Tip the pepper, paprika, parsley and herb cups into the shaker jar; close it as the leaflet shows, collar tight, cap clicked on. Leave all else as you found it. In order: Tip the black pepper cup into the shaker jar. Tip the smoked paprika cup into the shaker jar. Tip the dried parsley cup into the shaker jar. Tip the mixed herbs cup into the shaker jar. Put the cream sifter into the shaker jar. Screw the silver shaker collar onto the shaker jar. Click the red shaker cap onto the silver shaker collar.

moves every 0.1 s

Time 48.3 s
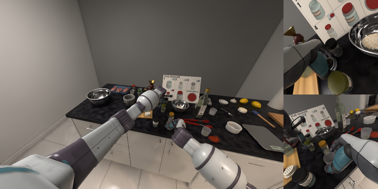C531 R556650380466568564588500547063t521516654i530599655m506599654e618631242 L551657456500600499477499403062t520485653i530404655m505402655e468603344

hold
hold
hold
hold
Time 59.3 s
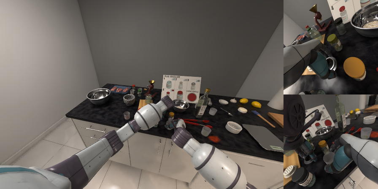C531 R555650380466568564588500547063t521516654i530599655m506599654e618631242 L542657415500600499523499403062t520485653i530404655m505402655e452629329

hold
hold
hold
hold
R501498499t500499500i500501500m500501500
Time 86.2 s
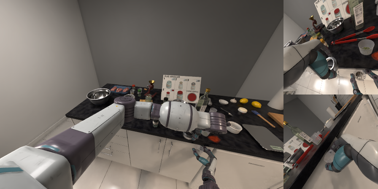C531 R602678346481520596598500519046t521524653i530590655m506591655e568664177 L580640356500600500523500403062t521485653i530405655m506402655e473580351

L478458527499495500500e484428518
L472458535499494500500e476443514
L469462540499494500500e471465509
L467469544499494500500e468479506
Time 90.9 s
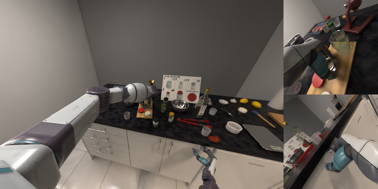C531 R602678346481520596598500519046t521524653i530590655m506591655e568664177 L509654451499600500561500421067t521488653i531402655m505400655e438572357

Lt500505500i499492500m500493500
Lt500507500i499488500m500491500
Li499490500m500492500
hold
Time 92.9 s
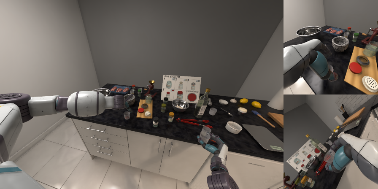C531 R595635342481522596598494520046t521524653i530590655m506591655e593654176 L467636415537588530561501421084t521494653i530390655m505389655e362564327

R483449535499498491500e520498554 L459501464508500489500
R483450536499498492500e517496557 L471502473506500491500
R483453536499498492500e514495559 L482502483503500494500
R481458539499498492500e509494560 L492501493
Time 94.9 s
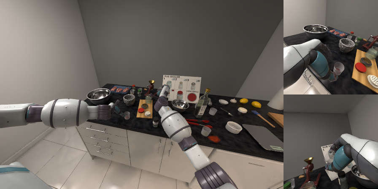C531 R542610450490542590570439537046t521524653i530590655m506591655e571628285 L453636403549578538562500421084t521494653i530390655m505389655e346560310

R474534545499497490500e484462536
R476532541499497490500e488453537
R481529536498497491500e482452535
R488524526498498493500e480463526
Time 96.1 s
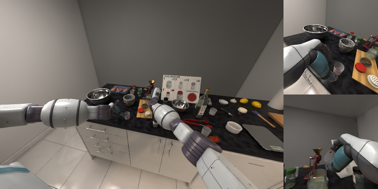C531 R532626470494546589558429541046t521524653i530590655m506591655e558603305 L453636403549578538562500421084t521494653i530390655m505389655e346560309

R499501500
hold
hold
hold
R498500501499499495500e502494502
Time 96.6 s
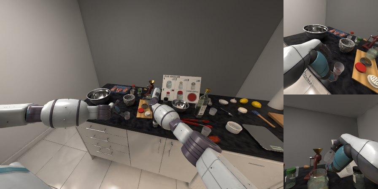C531 R532626470494546589558429541046t521524653i530590655m506591655e558603305 L453636403549578538562500421084t521494653i530390655m505389655e346560309

R496499502499497490500e505487505
R493496503498496482500e507479508
R491496504496495476500e507479508
R489497504496494473500e506483506
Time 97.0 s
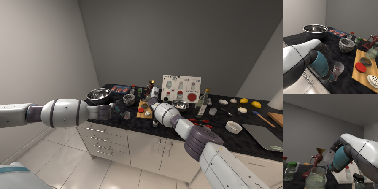C531 R530626471499549587541420545046t521524653i530590655m506591655e560596308 L453636403549578538562500421084t521494653i530390655m505389655e346560310

R490499502496494472500e506487505
R491498501496494474500
R492498502496494477500
R492500501496495479500
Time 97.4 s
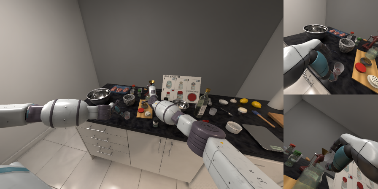C531 R526625472513552584499415552046t521524653i530590655m506591655e562591310 L453636403549578538562500421084t521494653i530390655m505389655e346560310

R492502500497495479500
R492501501497495480500 L500500500
R493502501497496480500
R492501500497495480500
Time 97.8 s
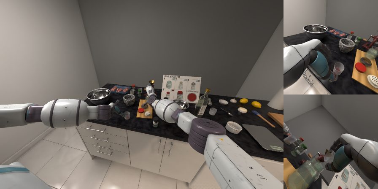C531 R524626472522551583474421555046t521524653i530590655m506591655e562587311 L453636403549578538562500421084t521494653i530390655m505389655e346560310

R492501500497495480500e501495501
R493501500497496481500e500498500
R493503499497496482500e500497501
R495501500498497486500e501495501
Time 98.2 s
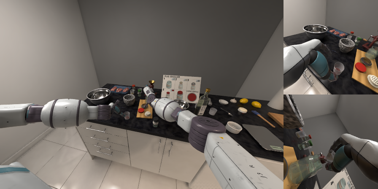C531 R521627472532545583446437556046t521524653i530590655m506591655e562586312 L453636403549578538562500421084t521494653i530390655m505389655e346560310

R497500500498498491500e500497501
hold
hold
hold
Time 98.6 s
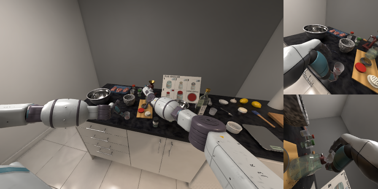C531 R520626472535544583440443556046t521524653i530590655m506591655e562585312 L453636403549578538562500421084t521494653i530390655m505389655e346560309

hold
hold
hold
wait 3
R501499500
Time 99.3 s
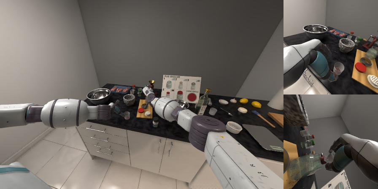C531 R520626472534544583440443556046t521524653i530590655m506591655e562585312 L453636403549578538562500421084t521494653i530390655m505389655e346560310

hold
hold
hold
R501499500501501503500
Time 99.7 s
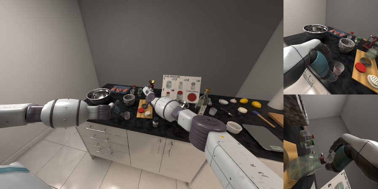C531 R520626472534544583440442556046t521524653i530590655m506591655e562585312 L453636403549578538562500421084t521494653i530390655m505389655e346560310

R503498500501502508500
R506498500502503516500
R509497500503505523500
R511497500504506528500
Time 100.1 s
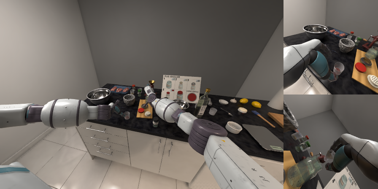C531 R523625472527550582462427557046t521524653i530590655m506591655e563589311 L453636403549578538562500421084t521494653i530390655m505389655e346560310

R512496500505507531500
R512498499505507532500e498513495
R512499498505507532500e498506498
R512499498505507532500e497504499
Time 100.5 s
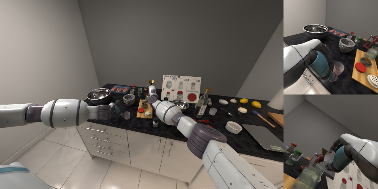C531 R527624472512553584500415553046t521524653i530590655m506591655e563594309 L453636403549578538562500421084t521494653i530390655m505389655e346560310

R511501498505507531500e496503499
R510503497505508531500e496508498
R510499495504508530500e498514495
R510492488504506527500
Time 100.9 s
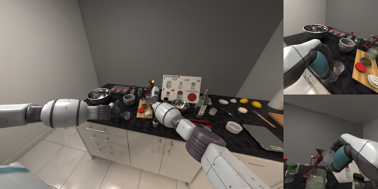C531 R531624469496548587548424544046t521524653i530590655m506591655e562598307 L453636403549578538562500421084t521494653i530390655m505389655e347560309

R511480481504506523500
R512470471503505520500
R512462464503504517500e541515480
R514463458503503515500e542514478
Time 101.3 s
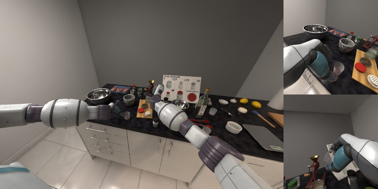C531 R535610456489542590571440536046t521524653i530590655m506591655e576605300 L453636403549578538562500421084t521494653i530390655m505389655e346560310

R513471454502503514500e538517475
R515483450502503513500e534523471
R516492446502503513500e532527467
R517498443502503514500e529528463
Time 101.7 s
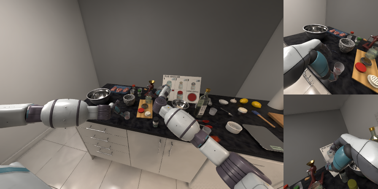C531 R541603434485536592584455531046t521524653i530590655m506591655e591614287 L453636403549578538561500421084t521494653i530390655m505389655e346560309

R517500441502503514500e526527461
R516502441502503513500e523526460
R515506443502503513500e520526459
R514514448502503513500e516526459
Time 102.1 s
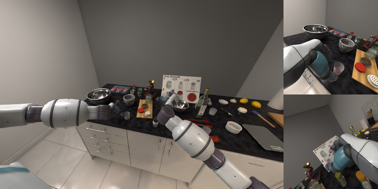C531 R547603412483531593592470527046t521524653i530590655m506591655e601625270 L453636403549578538561500421084t521494653i530390655m505389655e346560310

R513524454502503512500e511526458
R511538461502503511500e505527458
R508548467502502511500e501527458
R507555470502502511500e499526459
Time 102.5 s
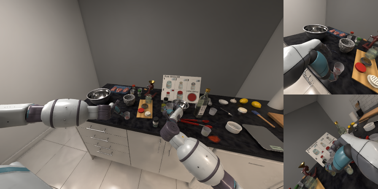C531 R552620392481524595597488522046t521524653i530590655m506591655e604637252 L453636403549578538562500421084t521494653i530390655m505389655e346560310

R507555472502502510500e497524461
R506553477501502508500e487527460
R505551483500502506500e474532459
R503545489500501504500e471529466
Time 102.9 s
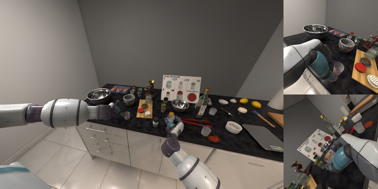C531 R554639384481521596598498520046t521524653i530590655m506591655e598648235 L453636403549578538562500421084t521494653i530390655m505389655e346560310

R501538494e471524474
R500526498e475517482
R500517500e480511489
R500510500e486508493
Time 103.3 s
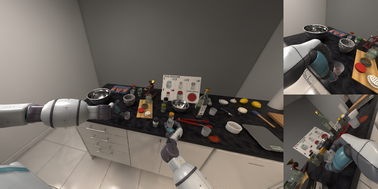C531 R555651383481520596598500520046t521524653i530590655m506591655e589656226 L453636403549578538562500421084t521494653i530390655m505389655e346560310

R500507499e488507494
R500503499500501501500
R500500500
hold
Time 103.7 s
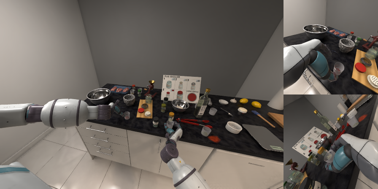C531 R555653382481520596598500519046t521524653i530590655m506591655e585658225 L453636403549578538562500421084t521494653i530390655m505389655e346560310

hold
Rt500501500m500500499
R500500500m500500499
Rt500499500i500501500m500501500
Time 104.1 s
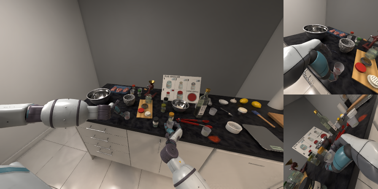C531 R555653382481520596598500519047t521524653i530590655m506591654e585658225 L453636403549578538562500421084t521494653i530390655m505389655e346560310

R500501500
Rt500499500i500502500m500501501
Rt500498500m500502500
Rt500497500i500504500m500504500
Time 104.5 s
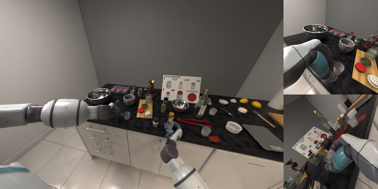C531 R555653382481520596598500519050t521522653i530592655m506593655e585658225 L453636403549578538562500421084t521494653i530390655m505389655e346560310

Rt500493500i500507500m500507500
Rt500495500
hold
hold
L503503502
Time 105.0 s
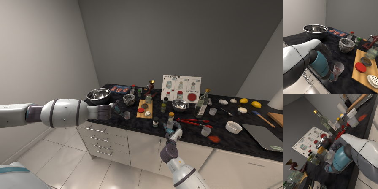C531 R555653382481520596598500519061t521517653i530599655m506599655e585658225 L453636403549578538562500421084t521494653i530390655m505389655e346560310

L506507504
L512513509
L517518513
L519522513
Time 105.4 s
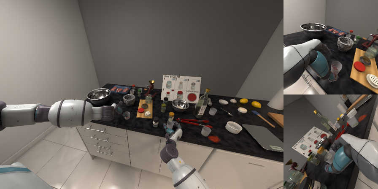C531 R555653382481520596598500519062t521517653i530599655m506599655e585658225 L458641406549578538561500421084t521494653i530390655m505389655e351564315

L517523512
L513522510
L509519507
L505513504
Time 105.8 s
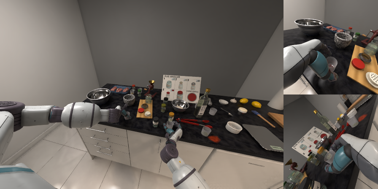C531 R555653382482520596598500519062t521517653i530599655m506599655e585658225 L464650410549578538561500421084t521494653i530390655m505389655e357569321

L503508502e505501505
L502504501
R500500500
hold
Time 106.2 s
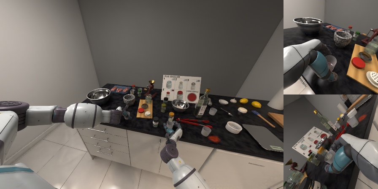C531 R555653382481520596598500519062t521517653i530599655m506599655e585658225 L465653411549578538562500421084t521494653i530390655m505389655e359570322

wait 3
Lt500498500i500501500m500502500
Lt500494500i500505500m500506500
Lt500491500i500508500m500509500
Lt500489500i500510500m500511500
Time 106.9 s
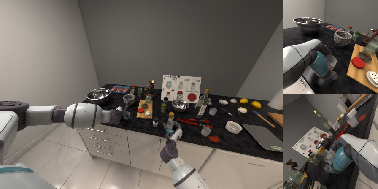C531 R555653382481520596598500519062t521517653i530599655m506599655e585658225 L465652411549578538562500421075t522489653i530394655m505395655e359570322

Lt500489500i500511500m500511500
Lt500490500i500511500m500506500
Lt500498500i500505500m500506500
Lt500498500i500504500
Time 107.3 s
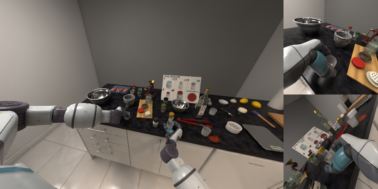C531 R555653382481520596598500519062t521517653i530599655m506599655e585658225 L465652411549578538562500421052t522478653i530407655m505405655e359570322

Lt500502500m500501500
Lt500497499i500504499m500501499
Lt500499500i500501500
hold
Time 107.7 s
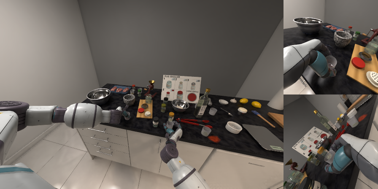C531 R555653382481520596598500519062t521517653i530599655m506599655e585658225 L465652411549578538562500421049t522478653i530409654m506407654e359570322

Lt500496500i500502500m500502500
Lt500498500i500499500m500500501
hold
hold
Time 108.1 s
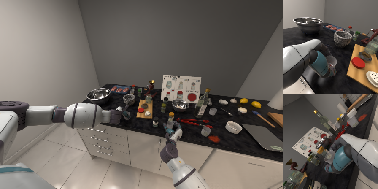C531 R555653382481520596598500519062t521517653i530599655m506599655e585658225 L465652411549578538562500421048t522476653i530408655m505407655e359570322

Lt500499500i500502500m500501500
Lt500495499i500505499m500503499
Lt500491499i500507499m500504499
Lt500491499
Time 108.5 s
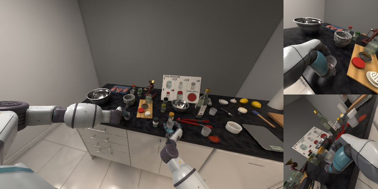C531 R555653382481520596598500519062t521517653i530599655m506599655e585658225 L465652411549578538562500421045t522475653i530410654m505409654e359570322

Lt500491499
Li500505499m500504499
Lt500494499m500503499
Lt500496500i500503500m500502500
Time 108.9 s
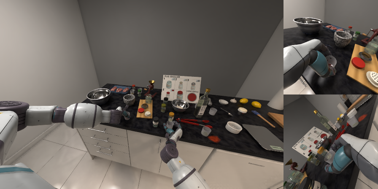C531 R555653382481520596598500519062t521517653i530599655m506599655e585658225 L465652411549578538562500421044t521474653i530411654m505409654e359570322

Lt500497500i500502500
R500500498t500497500i500503500m500502500 L500498500t500498500i500501500m500501500
R501499496t500494500i500506500m500506500 L500494500
R503497489m500505500 L500486501t501498500i500501500
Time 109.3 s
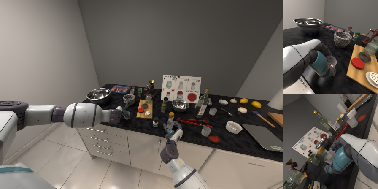C531 R555653381481520596598500519069t521513653i530603655m506603655e585658224 L465651411549578538562500421045t521475653i530410655m505409655e359570322

R504496481 L501476502500501501500t501499500
R508494472e515498477 L506469508500502504500i500501500
R512490466499499499500e522495472 L512468518500503508500
R519484467497498499500e530490472 L521472531499505513500t500499500
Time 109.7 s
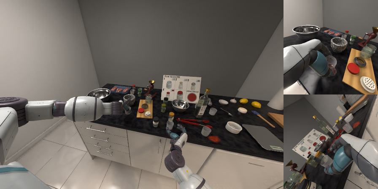C531 R559649369481522596598500520073t521511653i530605655m506604655e591657215 L469638417544582537558505419046t522476654i530410655m505409655e360566324

R528478473495497498500e539482478 L529481543498507517500e539494536
R538472482492495497500e550473486 L534485551499508520500m501500500e549494541
R546472490490494496500e558464492 L536488554499508522500e556494542
R552477494489493496500e561457493 L536490554499508522500e560493540
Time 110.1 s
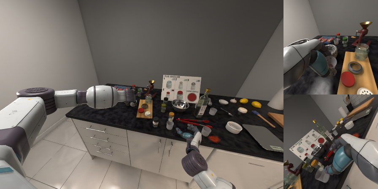C531 R574639361476534591596498526073t521511653i530605655m506604655e610647207 L482633438522593531544519412046t522476654i530410655m506409655e379564340

R557484494489494496500e559452489 L536489554499508522500e563491536
R559490493489494496500e555449484 L535489553500508522500e566490532
R560494493490494496500e550447482 L535489552500508522500e570490528
R562496493489494496500e545445482 L534490551500508521500e570492522
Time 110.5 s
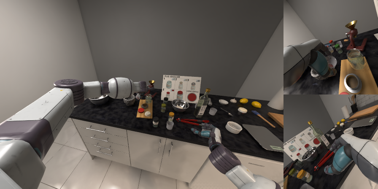C531 R599636357471549582594498535073t521511653i530605655m506604655e633626201 L496628460495596529525529408046t522476654i530410655m506409655e408559354

R562498493488493496500e541443483 L532491547500508519500e568494517
R559497494488493496500e536444487 L525493538501506515500e557496511
R554497495488493496500e529449491 L517496526501504511500
R543496496489494496500e521460494 L508498514501503506500
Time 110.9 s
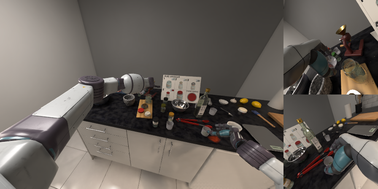C531 R623636354467564570590499544073t521511653i530605655m506604655e647604195 L505625475478593529511532406046t522476654i530410655m506409655e432557359

R529497497492496497500e513472497
R515499498495498498500 L498502501
R506499499498499499500 L499501500501500500500
L500501500
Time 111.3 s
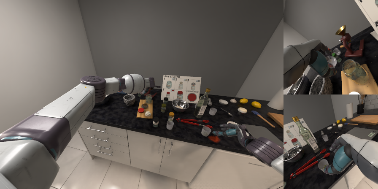C531 R629636353466568565588500547073t521511653i530605655m506604655e652596195 L506625475477593530510533406046t522476654i530410655m506409655e435558359

R501500500
hold
hold
hold
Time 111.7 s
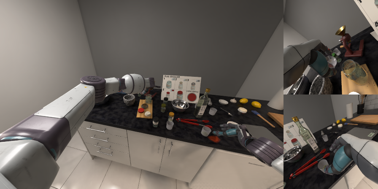C531 R629636353466568565588500547073t521511653i530605655m506604655e651596195 L506625475477593530510533406046t522476654i530410655m506409655e435558359

hold
L502501500500502504500
L506501499500504509500
L511502497499506516500
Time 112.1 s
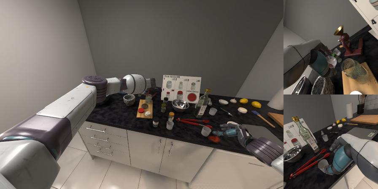C531 R629636353466568565589500547073t521511653i530605655m506604655e652596195 L507626475470590531504534406046t522476654i530410655m506409655e437558359

L513502496499508522500
L515503495499510525500
L513503497499510526500e529496500
L512503499499509525500e529497499
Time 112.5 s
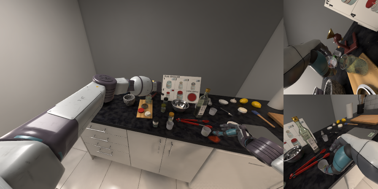C531 R629636353466568565589500547073t521511653i530605655m506604655e651596195 L511626474444574537478530407046t522476654i530410655m506409655e448557359

L511502499499509523500e526499499
L509502499498509521500
L508501499499508520500
L507503498499507519500
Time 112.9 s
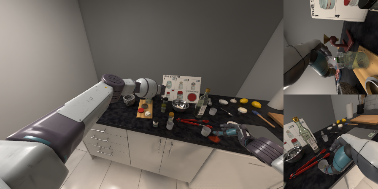C531 R629636353466568565589500547073t521511653i530605655m506604655e651596195 L514626474429555544459519411046t522476654i530410655m506409655e458557358

L507504498499507518500
L507501499499507518500
L507502498499507518500e514499498
L506503498499507518500e513499498
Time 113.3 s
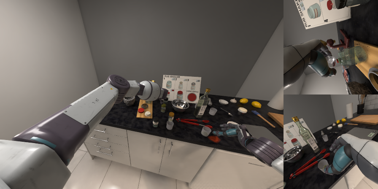C531 R629636353466568565589500547073t521511653i530605655m506604655e651596194 L517626473422535551447505415046t522476654i530410655m506409655e464557357

L506502498499507518500e509501498
L505502498499507518500e503508499
L505504497499507518500e501510499
L503504497499507517500e501506499
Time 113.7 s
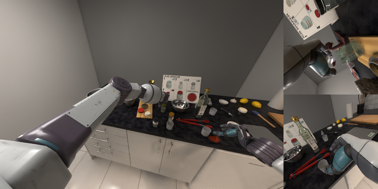C531 R629636353466568565589500547073t521511653i530605655m506604655e651596194 L519627472421514560439488422046t522476654i530410655m506409655e466560357

L503501498499507515500e500504499
L503501498499505511500
L501504498500502507500e498508500
L501502499500501503500e497507500
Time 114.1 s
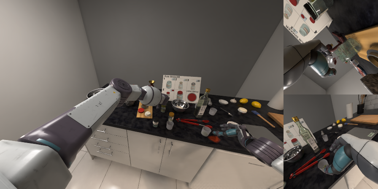C531 R629636353466568565588500547073t521511653i530605655m506604655e651596195 L520627472423503564437479425046t522476654i530410655m506409655e466562357

Le498503500
hold
hold
hold
